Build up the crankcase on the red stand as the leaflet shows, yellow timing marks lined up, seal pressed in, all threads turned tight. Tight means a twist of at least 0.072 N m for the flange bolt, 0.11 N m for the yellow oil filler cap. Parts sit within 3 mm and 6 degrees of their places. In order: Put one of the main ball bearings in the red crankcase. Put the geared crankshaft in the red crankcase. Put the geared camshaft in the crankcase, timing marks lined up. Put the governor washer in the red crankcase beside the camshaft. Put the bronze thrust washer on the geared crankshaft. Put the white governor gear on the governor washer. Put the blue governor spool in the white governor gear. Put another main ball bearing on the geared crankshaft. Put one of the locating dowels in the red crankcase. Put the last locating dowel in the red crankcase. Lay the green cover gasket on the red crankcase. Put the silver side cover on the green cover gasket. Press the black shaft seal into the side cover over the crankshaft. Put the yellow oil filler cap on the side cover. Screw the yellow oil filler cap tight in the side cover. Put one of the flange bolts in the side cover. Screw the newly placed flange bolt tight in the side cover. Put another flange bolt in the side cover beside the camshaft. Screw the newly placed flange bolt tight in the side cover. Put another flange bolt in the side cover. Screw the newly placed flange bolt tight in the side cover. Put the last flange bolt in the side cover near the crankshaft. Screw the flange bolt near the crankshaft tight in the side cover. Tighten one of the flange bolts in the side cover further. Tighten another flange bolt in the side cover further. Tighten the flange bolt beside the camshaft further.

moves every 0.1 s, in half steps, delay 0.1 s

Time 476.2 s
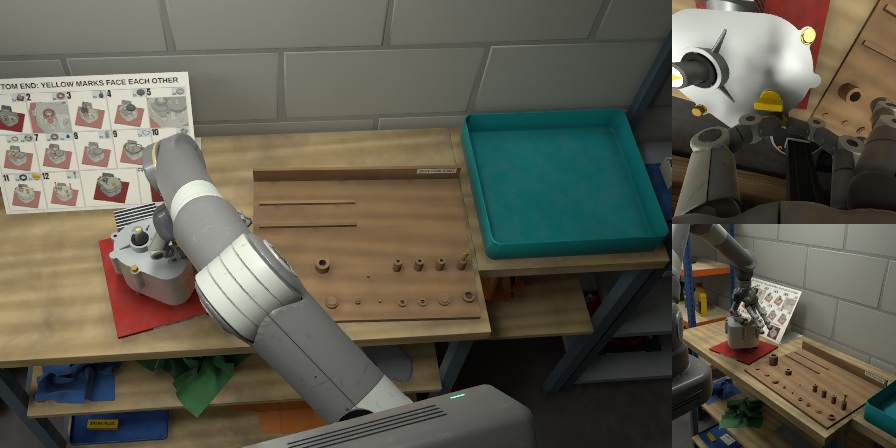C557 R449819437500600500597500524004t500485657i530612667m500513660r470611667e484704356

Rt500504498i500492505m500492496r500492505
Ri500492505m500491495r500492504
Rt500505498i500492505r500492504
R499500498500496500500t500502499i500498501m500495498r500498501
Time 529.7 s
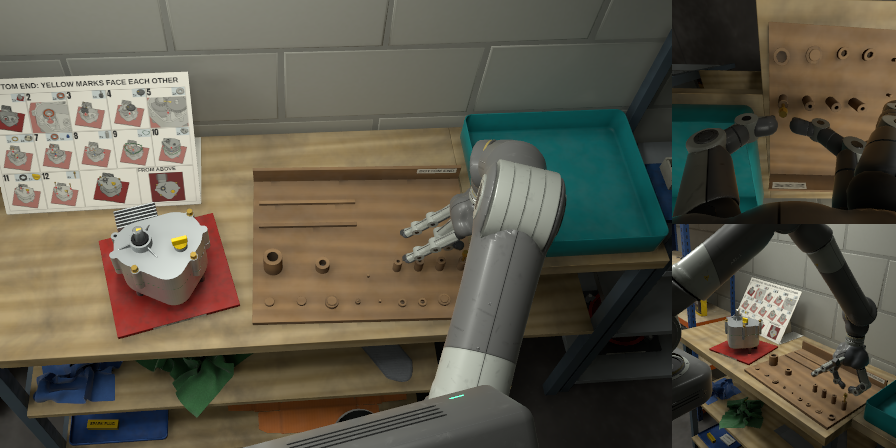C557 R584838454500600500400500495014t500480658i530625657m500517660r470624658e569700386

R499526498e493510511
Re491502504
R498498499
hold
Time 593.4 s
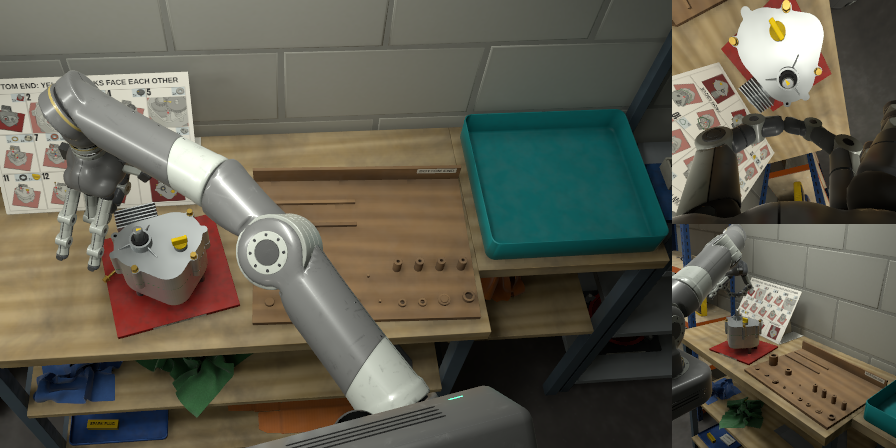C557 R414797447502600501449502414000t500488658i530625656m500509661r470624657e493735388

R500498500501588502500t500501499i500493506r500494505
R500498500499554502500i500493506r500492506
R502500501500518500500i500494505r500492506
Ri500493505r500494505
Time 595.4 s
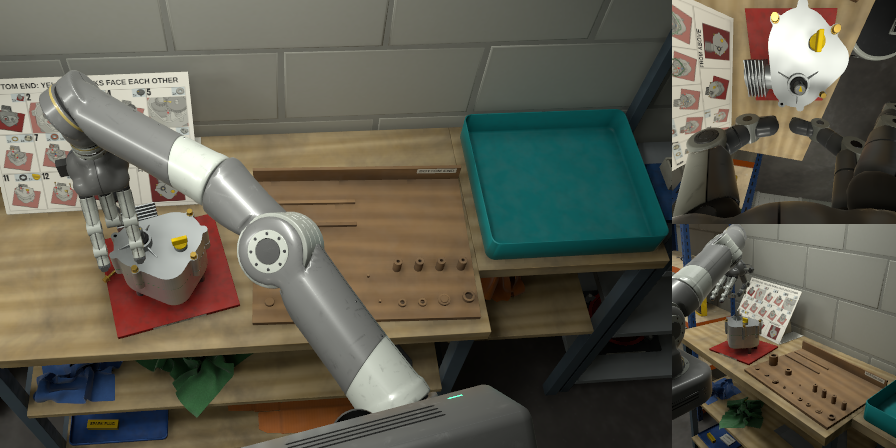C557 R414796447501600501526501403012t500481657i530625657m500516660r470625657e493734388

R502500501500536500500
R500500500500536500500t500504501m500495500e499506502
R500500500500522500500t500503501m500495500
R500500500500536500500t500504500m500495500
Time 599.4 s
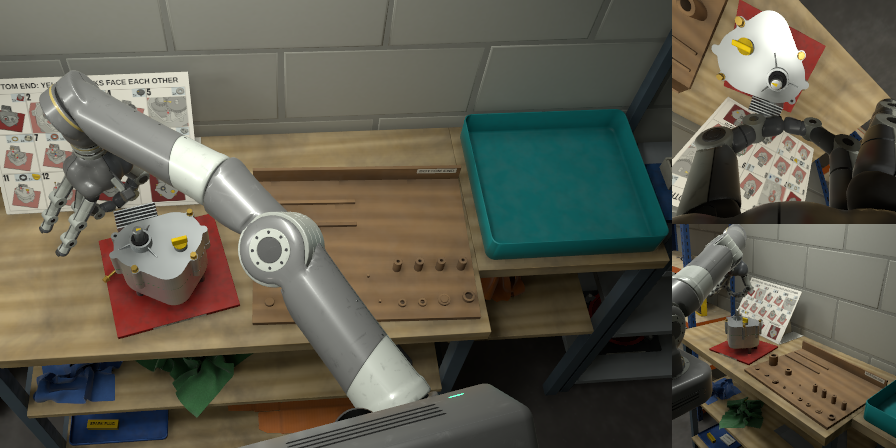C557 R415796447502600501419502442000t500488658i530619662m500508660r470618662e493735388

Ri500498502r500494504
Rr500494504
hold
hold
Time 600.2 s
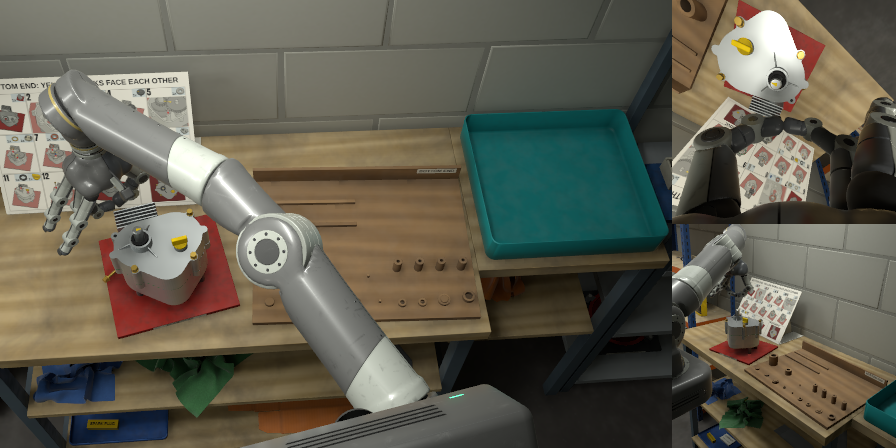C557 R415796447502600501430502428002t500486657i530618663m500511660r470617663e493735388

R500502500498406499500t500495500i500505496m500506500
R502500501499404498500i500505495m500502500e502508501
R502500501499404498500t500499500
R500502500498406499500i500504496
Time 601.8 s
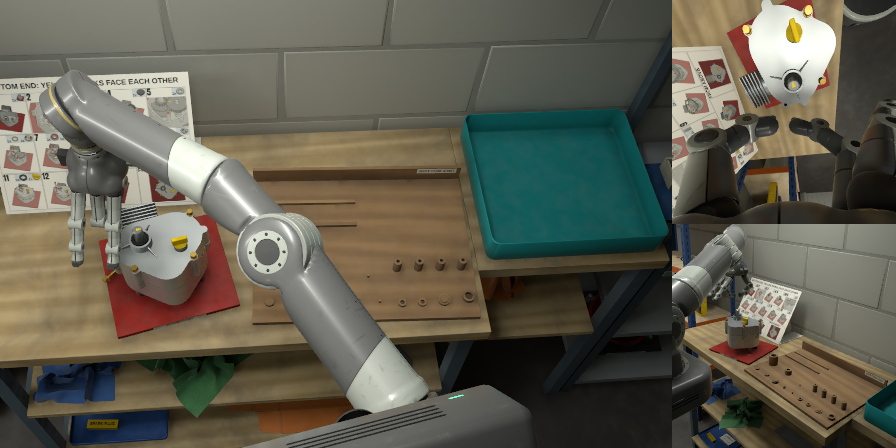C557 R414796447502600501483501401012t500481658i530621660m500516660r470624657e492735388

hold
hold
Rt500502500i500504496m500499500
Rt500505500m500495500
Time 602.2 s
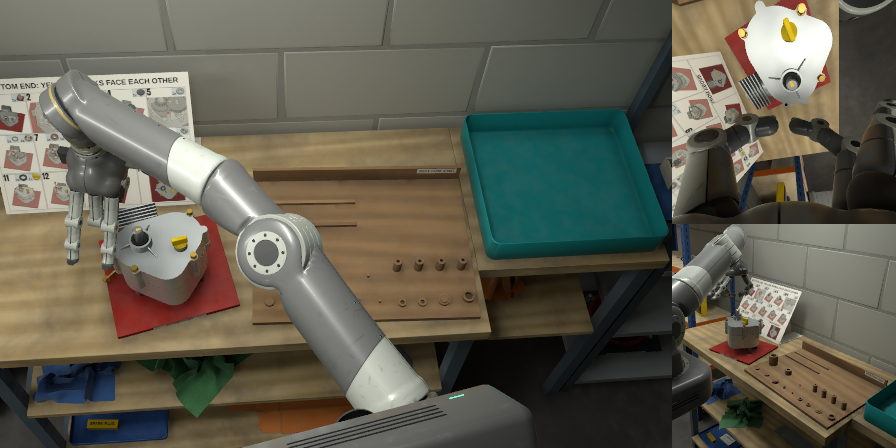C557 R415796447502600501481501402012t500481658i530621660m500516660r470624657e493735388

hold
Rt500504500m500495500
Rt500504500m500495500
Rm500495500
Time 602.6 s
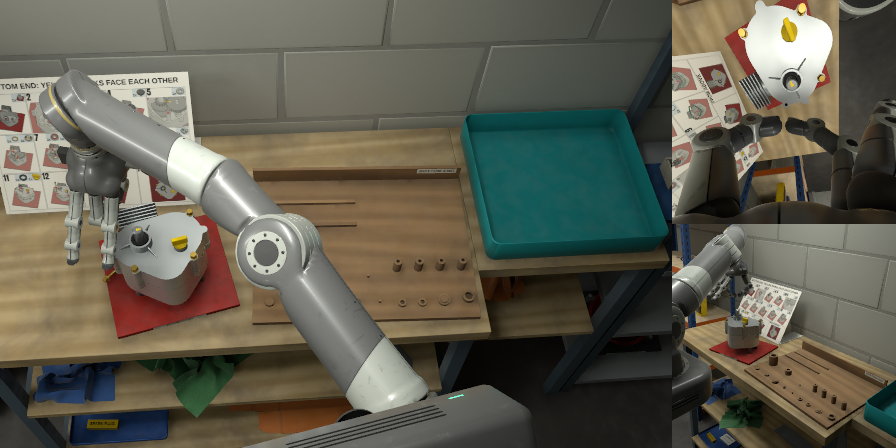C557 R415796447502600501482501402001t500486658i530620661m500510660r470624657e493735388

Rt500504500
R500500500500502500500t500504500
R500500500500508500500t500501499i500504497m500497498r500499501
R500500500500536500500t500501499i500501499m500496498r500495504
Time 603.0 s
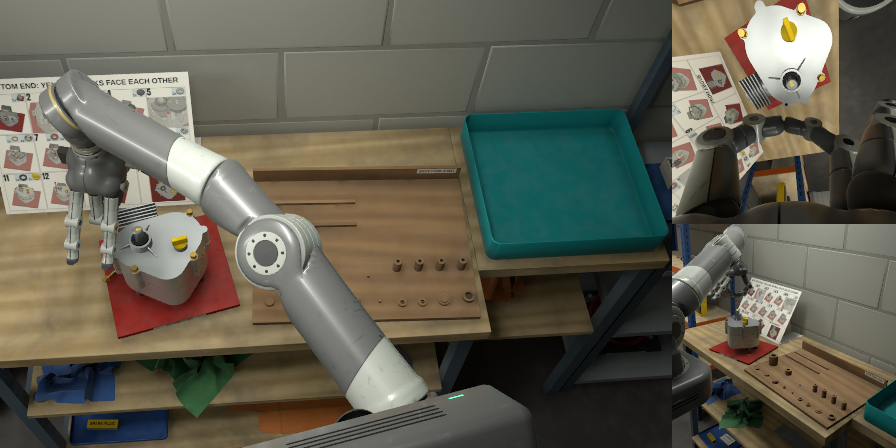C557 R414796447502600501479501402000t500489658i530621661m500509661r470624657e493735388

R500500500502572501500i500499501r500494505
R500500500501590502500i500496503r500493505e505502505
R500498500501594502500i500495504r500494505
R502500501502566501500r500495504
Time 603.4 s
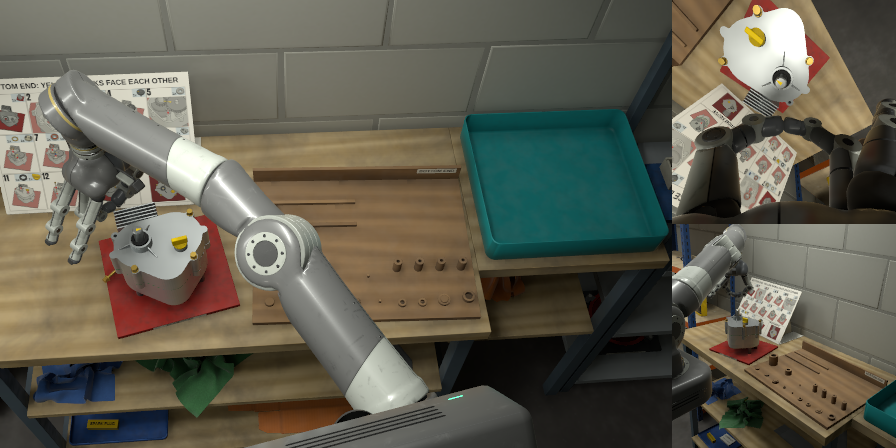C557 R414797447502600501425502434000t500488658i530618663m500508660r470616663e493735388

R500498500500526500500i500496503r500496503
Ri500496503r500496503
R500500500r500497502
Ri500498501
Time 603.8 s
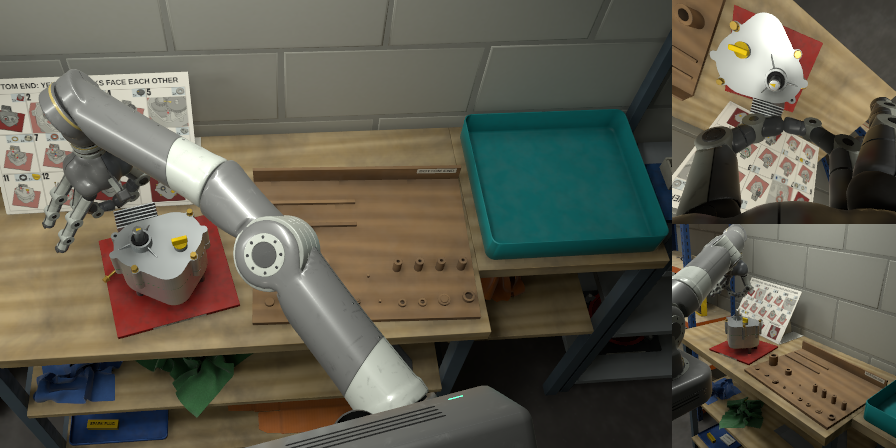C557 R414796447502600501418502443000t500488658i530614666m500508660r470612667e492735388

R500498500500496500500t500500499i500500499m500499499r500501499
R500498500500488500500t500496500i500506495m500504500r500507495
R500498500500460500500t500493500i500511491m500508500r500511492
R502500501500428500500m500508500r500511492
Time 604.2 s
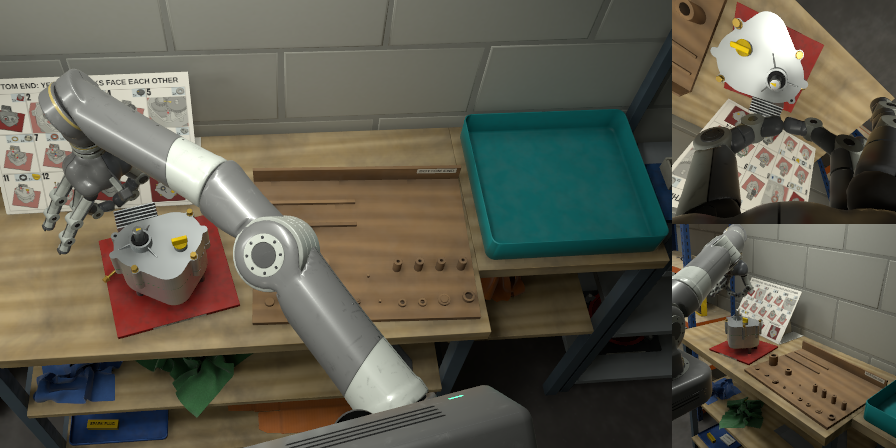C557 R414796447502600501427502431003t500485658i530618662m500511660r470618663e492735388

R502500499498410499500i500506495r500507494
R502500499499404498500e503504505
R500500500498404499500i500502499
R501502502498404499500
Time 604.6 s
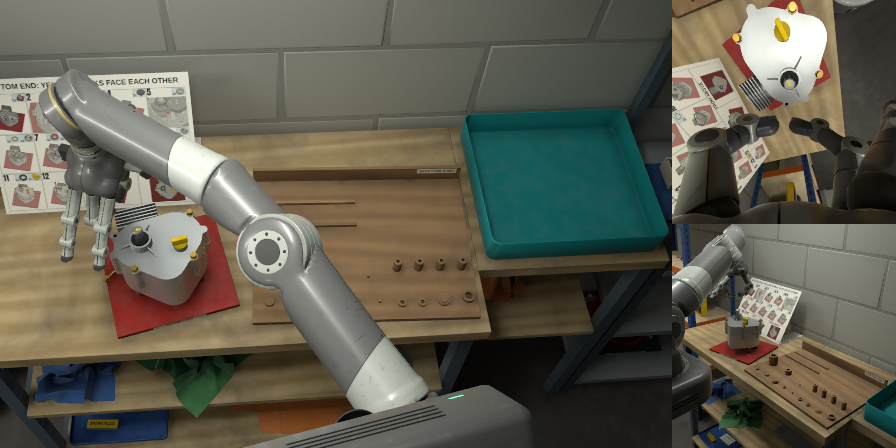C557 R415796447501600501491501400012t500481658i530625657m500517660r470624657e493735389

R500500500500424500500
R499498498500462500500
hold
hold
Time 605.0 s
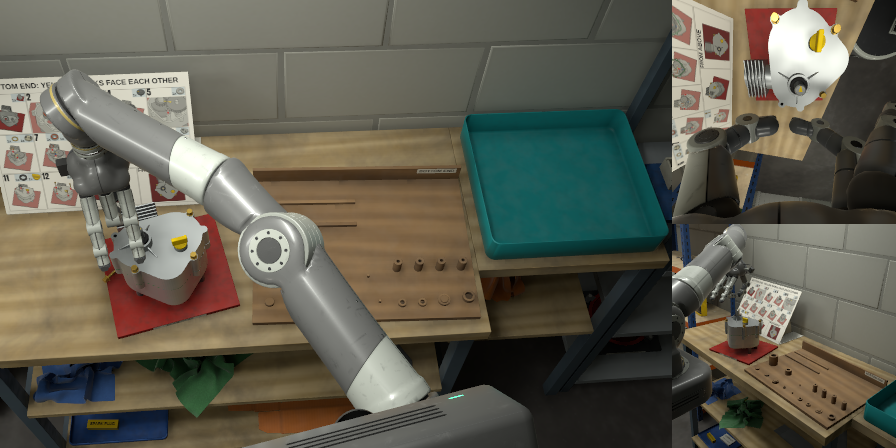C557 R415796447501600501526501404012t500481658i530625657m500517660r470625657e493735389

R503502497502492501500t500504500m500497500e522498512
R504500495502490501500t500505500m500495500
Rt500505500m500495500
Rt500504500m500495500
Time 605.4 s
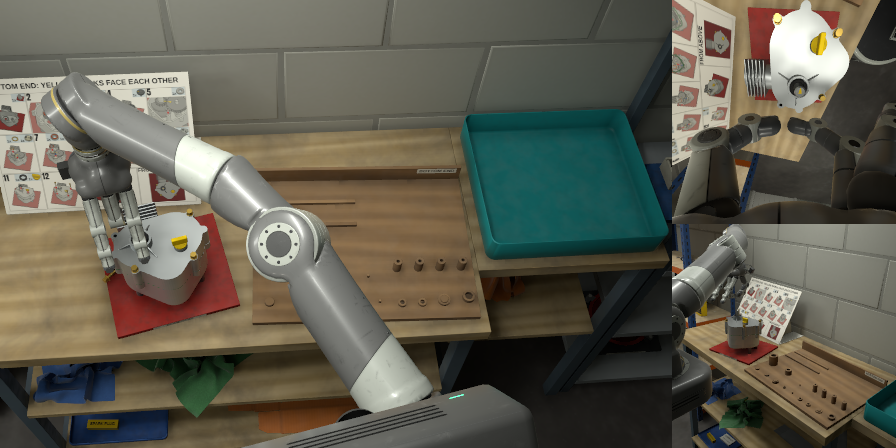C557 R415796447501600502530502405004t500485658i530625657m500513660r470625657e496734390

Rt500504500m500495500
Rt500504500m500495500
Rt500501500m500500499
R500500500500498500500t500493500m500508500
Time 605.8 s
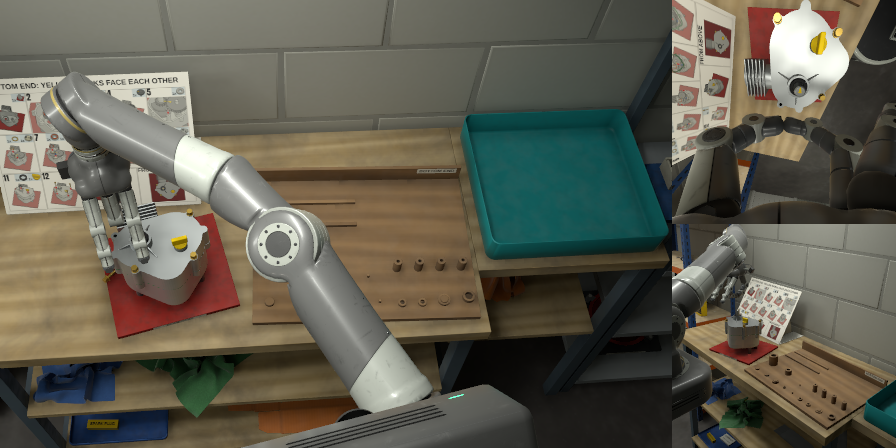C557 R415796447501600502530501405000t500488658i530625657m500509661r470625657e496734390

R500500500
R502498501501496502500
Rm500502500
R504498501
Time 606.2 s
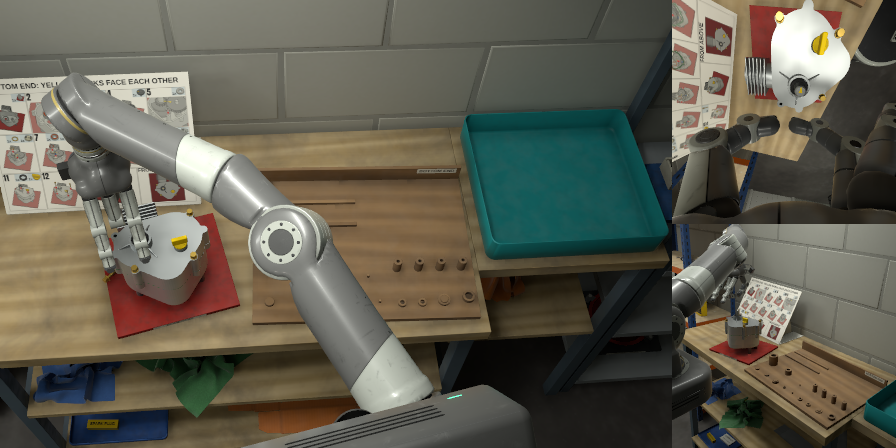C557 R415796447500600503533502405012t500482658i530625657m500517661r470625657e498733391

hold
hold
hold
R500500500500516500500t500505500m500495500
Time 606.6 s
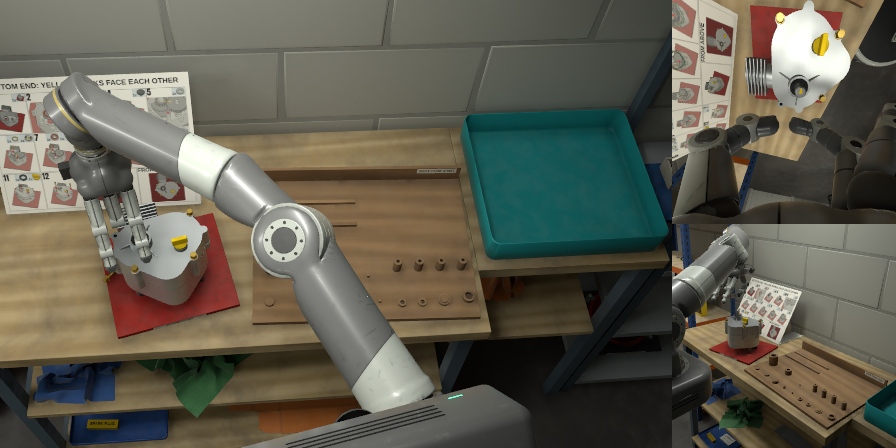C557 R415796447500600502533502405012t500481658i530625657m500516660r470625657e498733391

R500500500500530500500t500506500
R500500500500526500500m500495500
R500498500500522500500t500504500m500494500
R500500500499544502500t500504500m500495500
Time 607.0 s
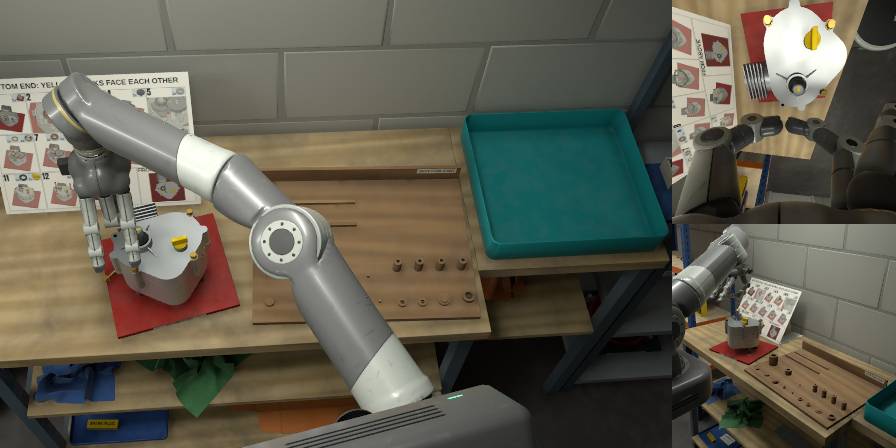C557 R415796447500600502513502401000t500487658i530625657m500510661r470625657e497733391

R500500500501572502500t500504500e507504506
R502500501501586502500t500501499m500497498r500500501
R502500501499590502500t500501498i500497503m500495497r500495504
R500498500499590502500i500495505r500493506
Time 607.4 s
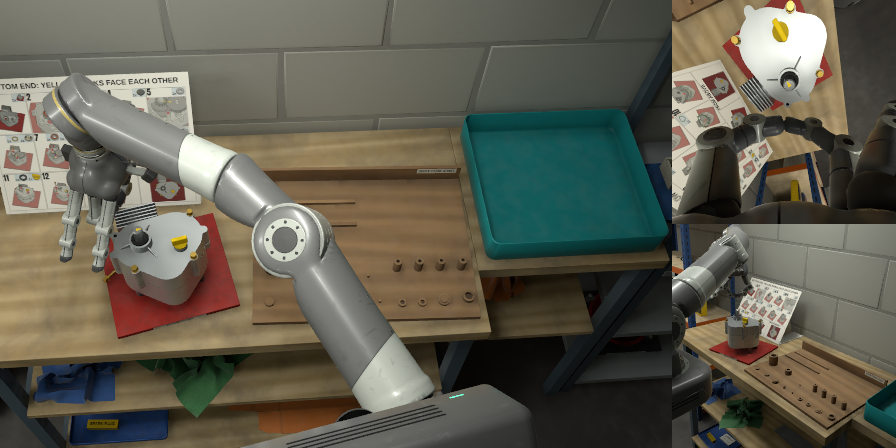C557 R415796447500600503453502412000t500488658i530624657m500508660r470624658e497734391

R499500498501582502500t500502499i500494505
R500500500501550502500i500495504
R502498501499516502500r500502498
Ri500501499
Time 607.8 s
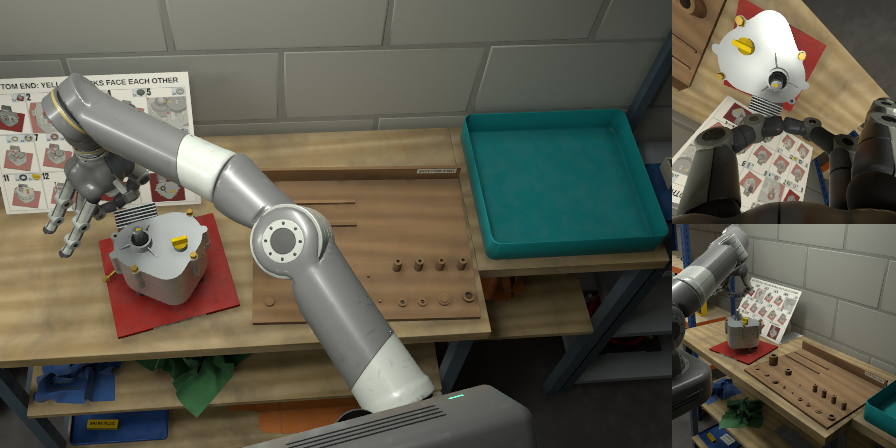C557 R415796447500600503422502437000t500488658i530615666m500508660r470614666e498733391

R500500500t500501499i500502498m500497498r500503498
Ri500504497r500505496
R500500500500494500500t500499500i500504497m500500499
R500498500500482500500t500495500i500505496m500506500r500509493
R500498500501450498500t500493500i500505496m500509500r500509492e500504500
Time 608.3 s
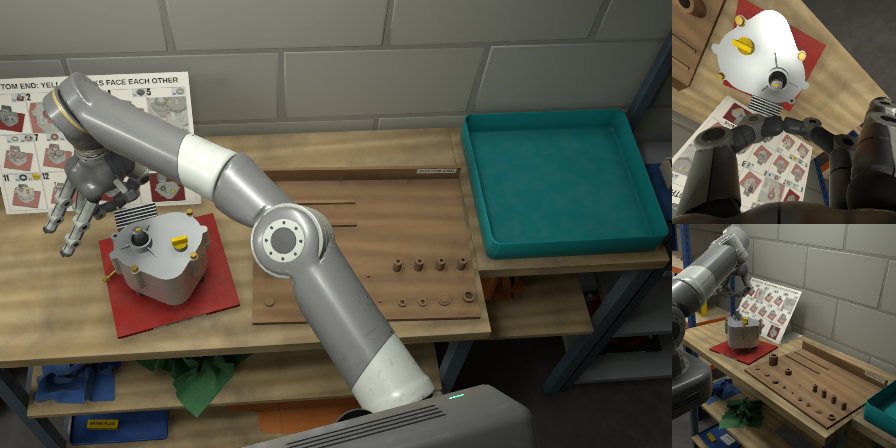C557 R415796447500600503425502434000t500487658i530616664m500508660r470614666e498733391

R502500501501420498500i500505496m500508500r500509493
R502502499499408498500i500505496r500508493
R501498498499404498500i500505495r500505496
R500498500501404496500i500504496m500500501r500502498e501502498
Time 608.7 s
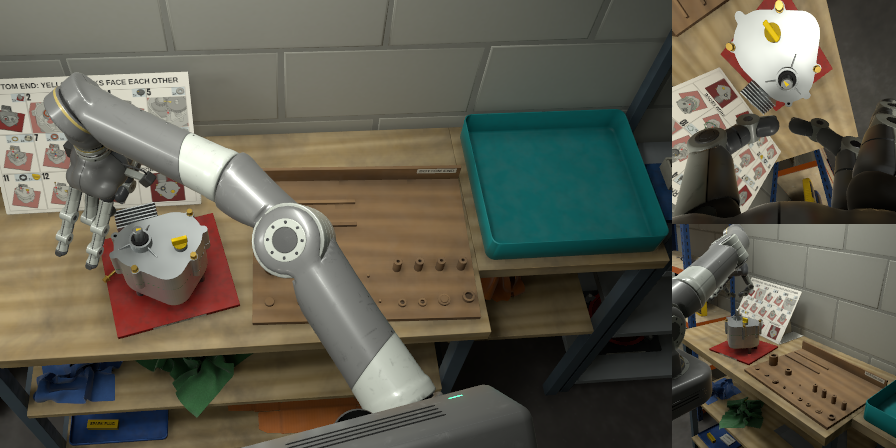C557 R415796447500600502476502403012t500481658i530621660m500517660r470624658e498733391

R500500500501406496500i500504496m500499500
R502502501501434498500
R500500500500474500500
hold
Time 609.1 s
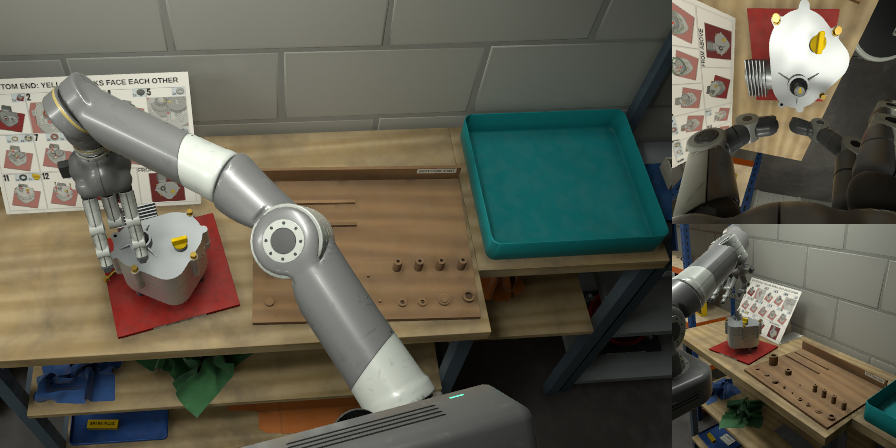C557 R415796447500600503533503406012t500481658i530621661m500516660r470625657e498733391

hold
R500500500500534500500t500502500i500504496m500498500
R500500500499560502500t500505500m500495500
R501500498499546502500m500495500
